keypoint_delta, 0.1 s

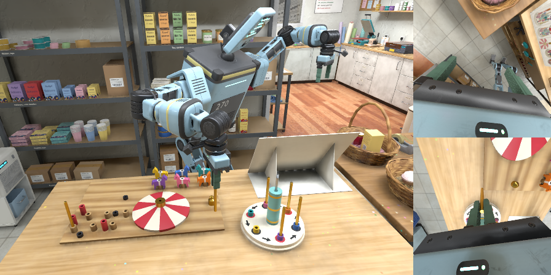R 17 508 707, -1 100 1, -33 -1 94, 9. L 622 347 1431, 0 100 0, -69 0 -72, 110. Base. Camera 727, -1 44 90, 100 2 0

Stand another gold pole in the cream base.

R550506494497500506503500490 L500500500 B500500500
